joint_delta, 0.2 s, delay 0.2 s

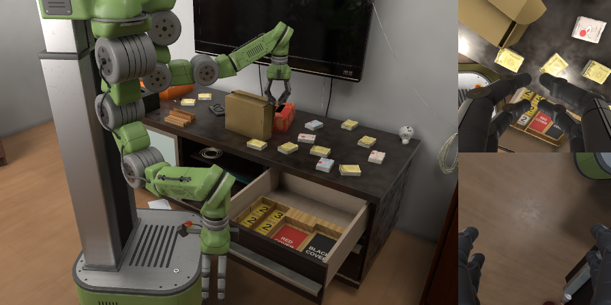R joints 42 -23 43 92 122 146 -11, 319 -415 545, 0 0 -100, 0 100 0, 126, tips 18 -74 147, 18 74 147, -18 74 147, -18 -74 147. L joints 21 -12 92 37 111 158 -92, 479 349 709, 0 1 -100, 100 -4 0, 8, tips 18 12 147, 18 -12 146, -18 -12 146, -18 12 146. Torso joints 431. Base. Camera 405 -1143 1271, -7 88 -47, 100 8 0

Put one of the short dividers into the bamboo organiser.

R500500500500499500500500 L644583505419480505471501t500500499i500500500m500500500r500500500
